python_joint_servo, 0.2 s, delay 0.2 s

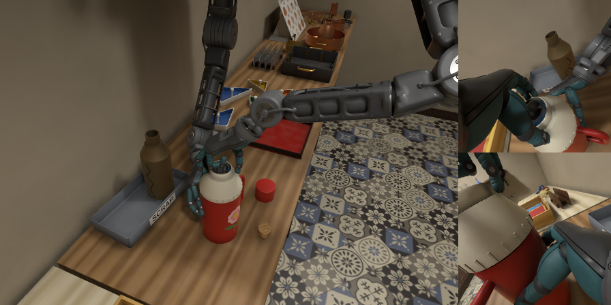R joints 6 -4 -29 38 136 -29 -77, 394 83 107, -2 88 -48, 100 3 1, 96, tips 15 -14 122, 21 103 125, 4 100 126, -12 96 123. L joints 26 48 -73 109 26 -38 23, 388 103 250, 0 0 -100, -68 73 0, 69, tips 15 -4 125, 24 -89 126, 6 -89 126, -10 -40 66. Torso joints 723. Base. Camera 815 550 802, -55 -55 -63, -72 70 3
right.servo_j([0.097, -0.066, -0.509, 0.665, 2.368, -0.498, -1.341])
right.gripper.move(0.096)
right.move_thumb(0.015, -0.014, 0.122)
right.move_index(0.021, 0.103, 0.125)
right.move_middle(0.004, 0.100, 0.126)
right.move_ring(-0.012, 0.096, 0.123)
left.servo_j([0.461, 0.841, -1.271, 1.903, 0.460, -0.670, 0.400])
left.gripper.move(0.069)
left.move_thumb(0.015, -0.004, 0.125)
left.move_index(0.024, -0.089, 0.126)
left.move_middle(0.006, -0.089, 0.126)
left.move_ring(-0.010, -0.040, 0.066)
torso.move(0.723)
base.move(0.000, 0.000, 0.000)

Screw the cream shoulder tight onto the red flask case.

right.servo_j([0.095, -0.066, -0.509, 0.668, 2.367, -0.497, -1.343])
right.gripper.move(0.085)
right.move_thumb(0.013, 0.033, 0.123)
right.move_index(0.021, 0.071, 0.129)
right.move_middle(0.005, 0.079, 0.125)
right.move_ring(-0.012, 0.090, 0.123)
left.servo_j([0.116, 0.587, -0.993, 1.945, -0.190, -1.199, 1.170])
left.gripper.move(0.070)
left.move_middle(0.006, -0.090, 0.126)
